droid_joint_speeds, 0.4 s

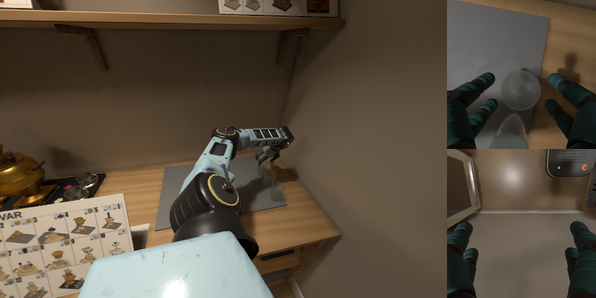R joints 25 128 -16 102 -54 95 90, 330 -478 1208, 0 0 -100, 0 100 0, 112, tips 19 -66 131, 19 66 131, -19 66 131, -19 -66 131. L joints 52 74 -60 64 -121 79 3, 430 671 919, -7 41 -91, 99 17 0, 62, tips 19 39 131, 19 -39 131, -19 -39 131, -19 39 131. Torso joints 741. Base. Head 78 36. Camera 70 86 1457, 17 79 -59, 98 -21 0

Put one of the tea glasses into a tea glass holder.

[0.00, 0.00, 0.00, 0.00, 0.00, 0.00, 0.00, 0.00, 0.000, 0.000, 0.000, 0.000, 0.000, 0.000, 0.000, 0.000, 0.000, 0.000, 0.000, 0.000, -0.08, -0.09, -0.03, -0.13, -0.01, -0.14, 0.01, 0.44, 0.000, 0.000, 0.000, 0.000, 0.000, 0.000, 0.000, 0.000, 0.000, 0.000, 0.000, 0.000, 0.000, 0.000, 0.000, 0.000, 0.00, 0.00]
